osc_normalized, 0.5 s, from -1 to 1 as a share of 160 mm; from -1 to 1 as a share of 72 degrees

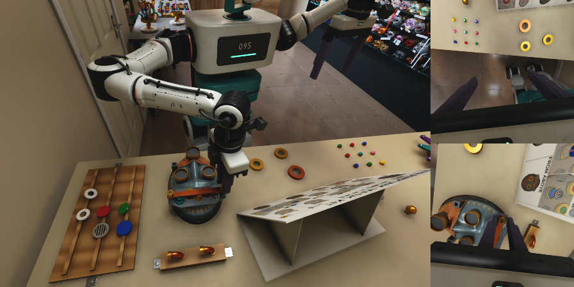R 505 -221 122, 0 0 -100, 100 -4 0, 25. L 330 240 314, 0 0 -100, 0 -100 0, 128. Base. Camera 791 -383 610, -65 29 -70, 38 93 4

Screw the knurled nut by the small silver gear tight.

[0.000, -0.002, 0.000, 0.001, 0.002, 0.811, 0.61, 0.000, 0.000, 0.000, 0.000, 0.000, 0.000, -1.00, 0.000, 0.000, 0.000]
